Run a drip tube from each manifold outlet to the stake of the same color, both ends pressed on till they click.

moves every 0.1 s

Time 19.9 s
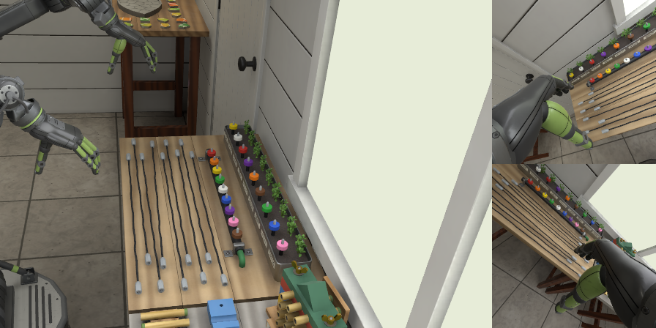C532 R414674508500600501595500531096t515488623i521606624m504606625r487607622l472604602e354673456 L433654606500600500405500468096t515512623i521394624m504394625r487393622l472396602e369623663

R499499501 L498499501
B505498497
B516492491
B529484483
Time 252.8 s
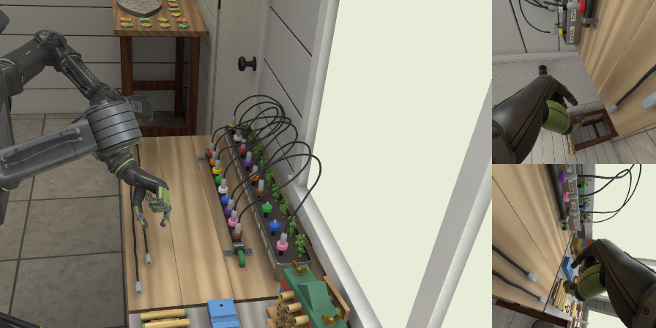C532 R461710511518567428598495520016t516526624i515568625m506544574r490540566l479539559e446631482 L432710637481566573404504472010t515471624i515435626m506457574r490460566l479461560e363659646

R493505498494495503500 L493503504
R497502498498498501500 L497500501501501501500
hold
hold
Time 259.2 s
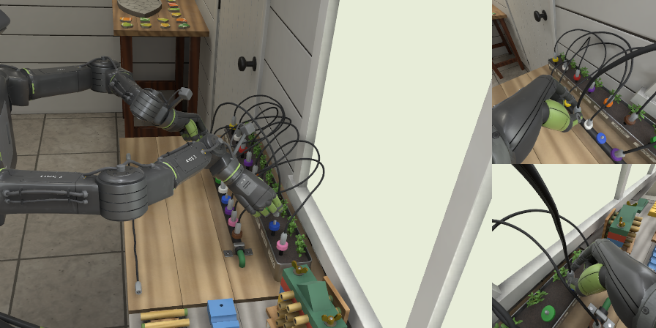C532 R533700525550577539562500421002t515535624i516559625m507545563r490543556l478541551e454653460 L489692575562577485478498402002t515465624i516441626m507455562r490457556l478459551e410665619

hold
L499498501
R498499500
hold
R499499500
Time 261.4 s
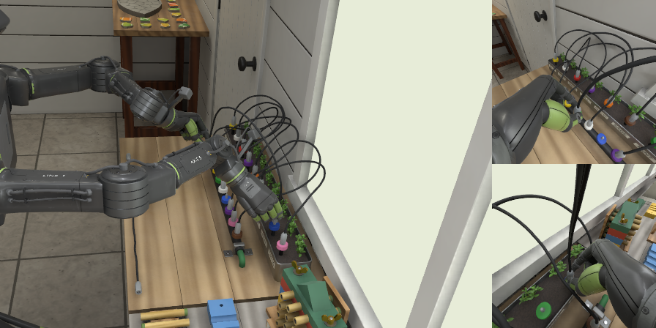C532 R533706525543584534561500421001t516536624i516558625m507545563r490543556l478541551e454656466 L489692575562577485478498402002t515465624i516441626m507455563r490457556l478459551e410665619

R499503500494500507500t504533483i507467482
R498506500t504533483
R497510499e500504504
R497513499e500503504 L499499499
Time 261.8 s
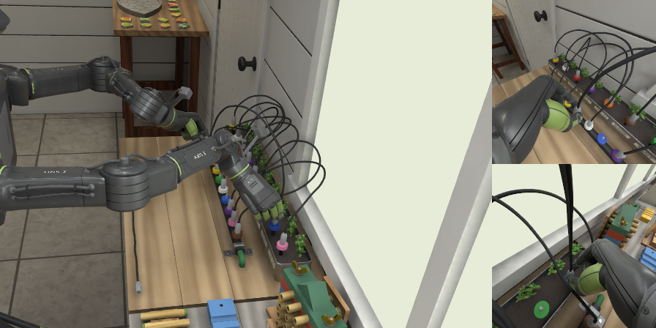C532 R533706525537589528561500421000t516537623i516558625m507545563r490543556l478541551e454656469 L489692575562577484478498402002t515465624i516441626m507455563r490457556l478459551e410665619

Re500505503
R497511500
hold
hold
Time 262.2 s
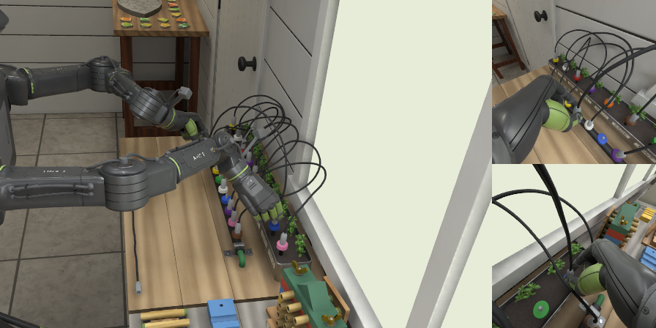C532 R533707525538588528561499421000t518537623i516559625m507545563r490543556l478541551e454656469 L489692575562577485478498402002t515465624i516441626m507455563r490457556l478459551e410665619

R497513500
R496516500
R496517500
R496518501
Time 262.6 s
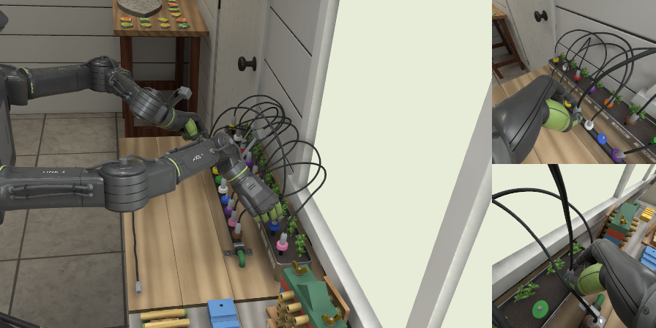C532 R533708525538588528561499421000t519537623i516559625m507545563r490543556l478541551e454656469 L489692575562577484478498402002t515465624i516441626m507455563r490457556l478459551e410665619

hold
hold
hold
R498506501t500531485i506468483 L503502496
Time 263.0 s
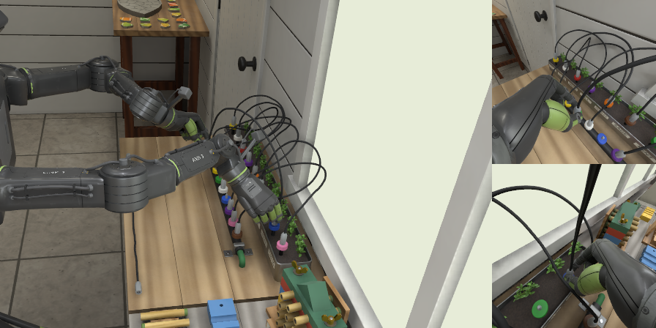C532 R533708525538588528561499421000t519537623i516559625m507545563r490543556l478541551e454656469 L489692575562577484478498402002t515465624i516441626m507455563r490457556l478459551e410665619

R498499501t498518493i503481492m500500502r500499502l500500502 L507505492
R498498501t496499499i500499498m500499505r500498506l500499503 L511507488
R497497500t496489501i499508500m500497508r500498509l501498507 L512507485
R491491494t497488501i500509500m499499508l500499504 L512508484e512502484
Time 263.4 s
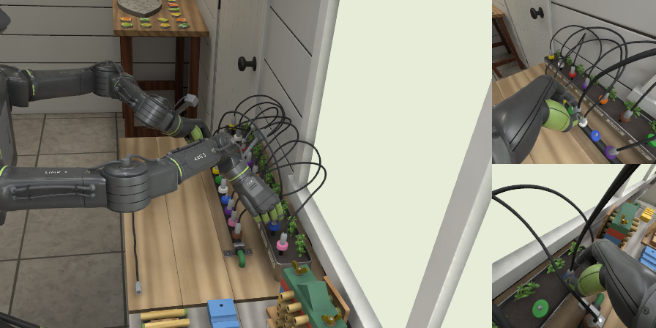C532 R533708525536589528561500421004t517534623i515562625m507544568r490541561l478540555e454656469 L494696571562577485478498402002t515465624i516441626m507455563r490457556l478459551e414667614

R483482488t497488501i499509501r500499505 L512509484e512501483
R477473480t499494501i500504501m500500502r500500502l500500502e500480470 L512509484
R474468475501500501500t500499500i499500500m500500502r500500501e498477465 L512510485
R475467470t501502500i500498500 L511513487
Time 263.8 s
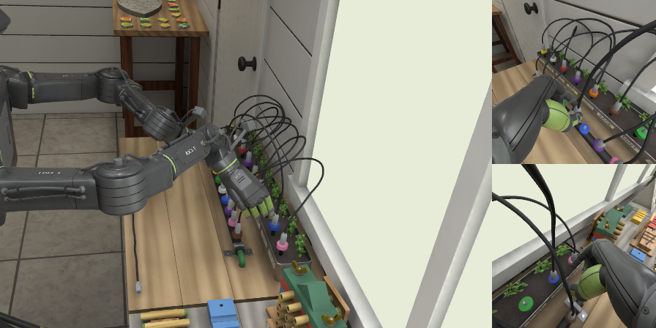C532 R526700519537589528561500421018t514523625i515570626m506543573r490540566l478540558e453648456 L499700565562577485478498402002t515465624i516441626m507455563r490457556l478459551e418668607

R477467468l501500501 L510516489
R479469470 L507517491
R482472473 L505515494
R486479480 L503511496
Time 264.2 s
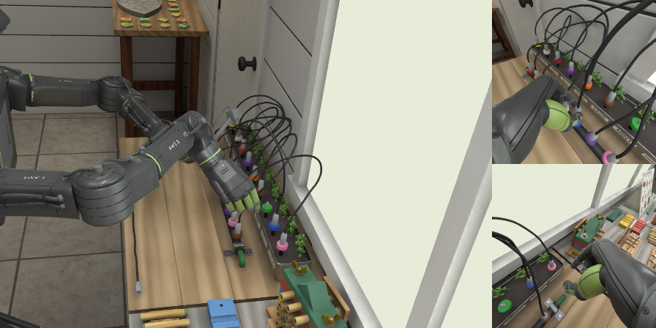C532 R515685504536589528561500421015t515526624i515568626m506543574r490541566l479539559e449642440 L503707559562577485478498402002t515465624i516441626m507455563r490457556l478459551e420672602

R490486487 L501507498
R494492494 L500504499
hold
hold
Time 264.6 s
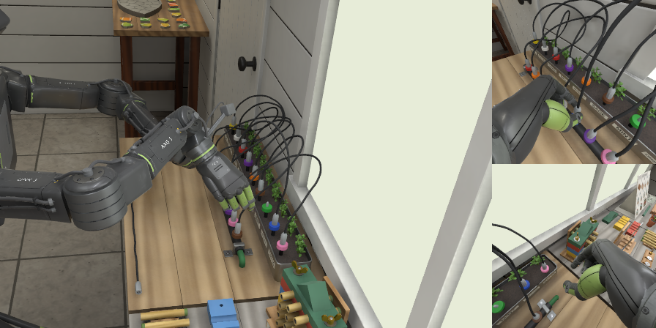C532 R513681501536589528561500421015t515526624i515568626m506543574r490541566l479539559e448640437 L504710559562577485478498402002t515465624i516441626m507455563r490457556l478459551e420673600

hold
R499499500
Lt502492498i501509497
L498501502500500499500t502487496i502514495
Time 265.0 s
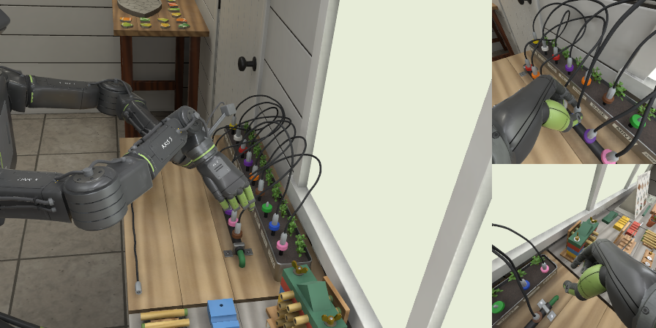C532 R513681501536589528561500421015t515526624i515568626m506543574r490541566l479539559e448640437 L504710559562577485478498402002t515465624i516441626m507455563r490457556l478459551e420673600

L497505503499500497500t502484495i503516494
L497507503499500496500t502483494i503517494
L498506502499500497500
L499505501
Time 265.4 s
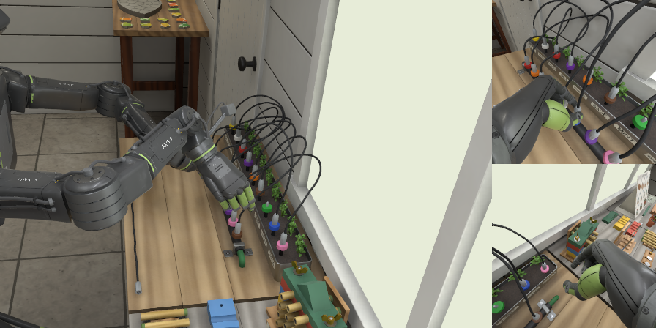C532 R513681501536589528561500421015t515526624i515568626m506543574r490541566l479539559e448640436 L503712560565574484478497402001t516464624i516441626m507455563r490457556l478459551e419676602

L499505500500500499500
L499504500
L499503500
hold
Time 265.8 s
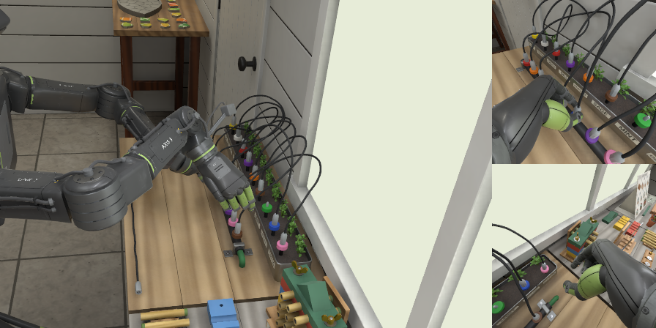C532 R513681501536589528561500421015t515526624i515568626m506543574r490541566l479539559e448640436 L503715559566573484478498402001t516464624i516441626m507455563r490457556l478459551e419677602

hold
hold
hold
L500500500501500506500t501483494i503519493e505493494
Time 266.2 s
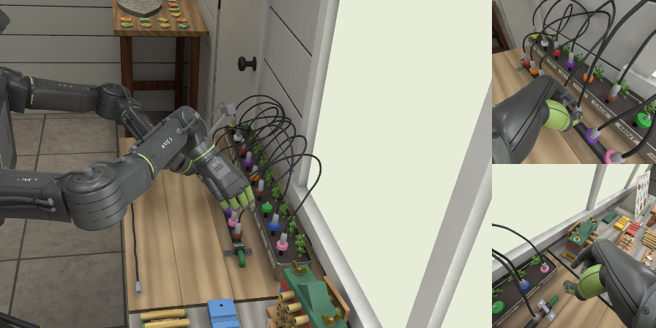C532 R513681501536589528561500421015t515526624i515568626m506543574r490541566l479539559e448640437 L503715559566574484478498402001t516464624i516441626m507455563r490457556l478459551e419677602

L501499500503500512500t502479492i504522490
L501499499503500515500t502476490i505526488
L501500498503500514500t501479492i504522491m500500499
L500503498502500509500t502476490i505525489
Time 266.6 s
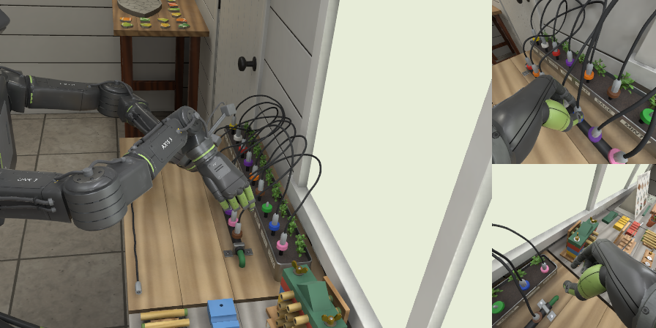C532 R513681501536589528561500421015t515526624i515568626m506543574r490541566l479539559e448640437 L504715559551585488479498402001t516464624i516442625m507455563r490457556l478459551e422673597

L498507499t502472487i505528486
L497511499t503469485i506531483
L496514499t503467483i507534481
L497512499
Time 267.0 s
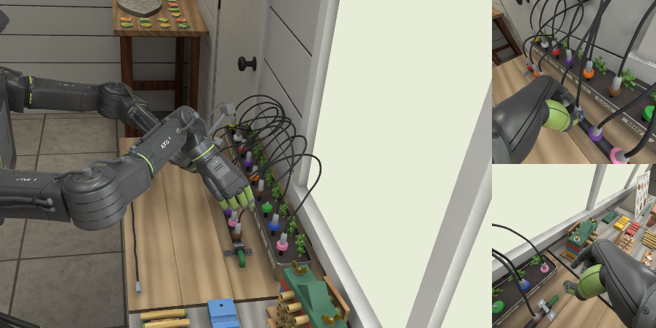C532 R513681501536589528561500421015t515526624i515568626m506543574r490541566l479539559e448640437 L504716559549586489479499402000t517463624i516441625m507455562r490457556l478459551e422673596

Lt503467483
hold
L498511499
hold
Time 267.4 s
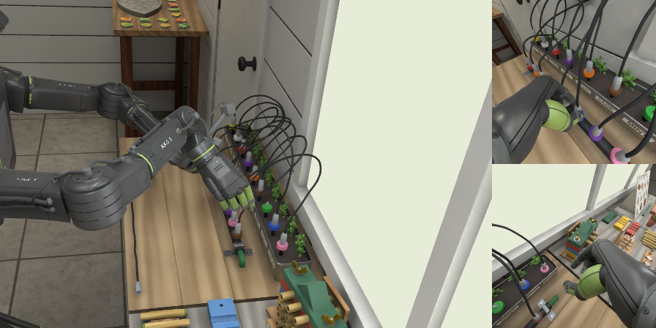C532 R513681501536589528561500421015t515526624i515568626m506543574r490541566l479539559e448640437 L504716559550586489479499402000t518463624i516441625m507455562r490457556l478459551e422674596

hold
L497514498
L497517498
L497519498
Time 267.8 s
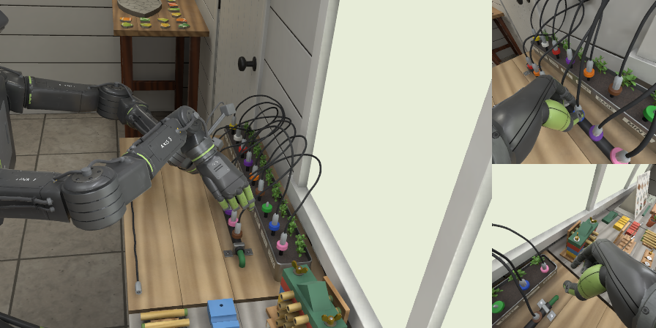C532 R513681501536589528561500421015t515526624i515568626m506543574r490541566l479539559e448640437 L504716559550586489479499402000t519463624i516441625m507455562r490457556l478459551e422674596

L497519497
hold
hold
hold
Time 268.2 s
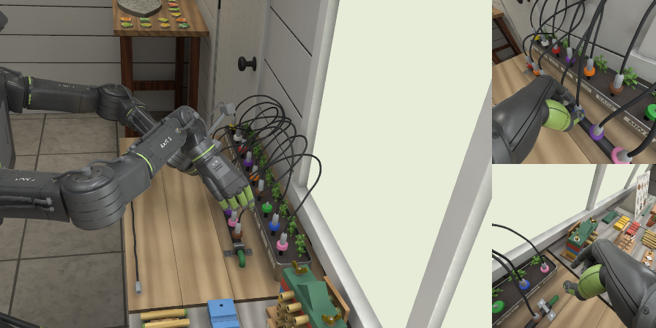C532 R513681501536589528561500421015t515526624i515568626m506543574r490541566l479539559e448640437 L503718559550586489479500402000t520463623i516441625m507455562r490457556l478459551e422675595

R493502499496497502500t500503500i500497500e498495499 L498506498t500473488i505528487
R486506497492494503500t501508498i501492498m500500499r500500499 L498499498t500489496i502511496e501495500
R479508495487491504500t500503500i500497500m500500501r500499500 L497498498t500501500i500499500
R473510494484489505500t500509498i501490498m500500499r500500499l500500499 L495497498499500501500t501503500i500497500
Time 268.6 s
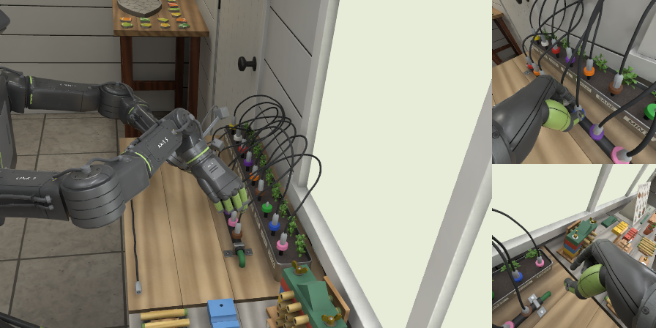C532 R508684499530593520567494426007t516531623i516563625m506543574r490540566l479539559e447639436 L503717559548587489479499402001t519464624i516439626m507455562r490457556l478459551e423673596

R469511493483489505500t499497501i499502501m500500501r500500501l500500501 L487489501t500505500i499497500
R469511493483488506500t499497501 L477479505500501501500t498510500i499494499m500501505r500501502l500501503
R470511495483488506500 L466472513503504503500t497508500m500501504r500502506
R471512495483488506500e499493504 L458471521508507508500t496506501m500501507r500501504l501503504
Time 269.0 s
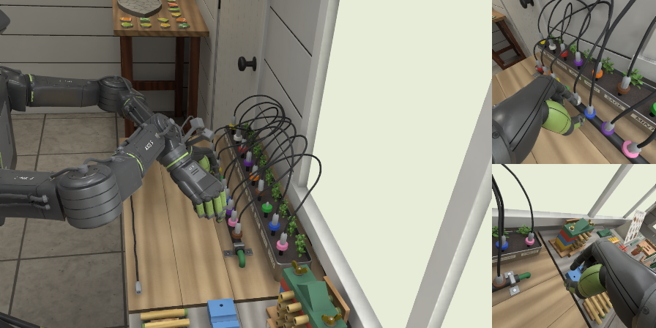C532 R495690495520598500580484442010t515529624i515564625m506543575r490540567l479539560e446638434 L494710561546588489477500403013t518472624i515433625m507456566r490458558l478459553e420670603

R471513496483488506500r500500499e500494505 L454475529512511513500i500499500m499501507r500503504l501501504e482476533
R472513495483489506500e501497507 L454479533515514516500m499500506r500502504l500501504e480463533
R474514495483489506500e501495510 L455482534517515518500m500500504e477449529
R476512496483488506500e500487513 L455484534518516519500l500500502e473446524
